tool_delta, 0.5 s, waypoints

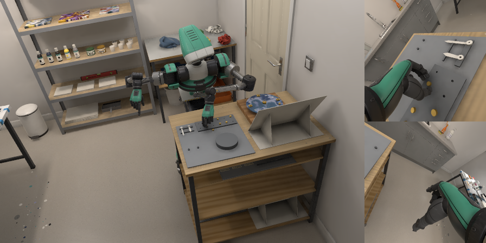R -408 1069 1648, 0 100 0, -14 0 -99, 70, tips 15 -12 123, 16 102 125, 6 44 74, -10 40 66, -22 39 60. L 21 1205 1595, 1 100 1, 31 -1 95, 25, tips 15 -27 124, 24 -67 126, 6 -67 126, -10 -40 66, -21 -39 60. Base. Camera 1246, -7 59 81, 99 12 0

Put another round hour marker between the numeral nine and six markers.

R500499500500501499499t500500500i500503499m500500500r500500500l500500500 L500500512500500500501i500500500m500500500r500500500l500500500 B500500500
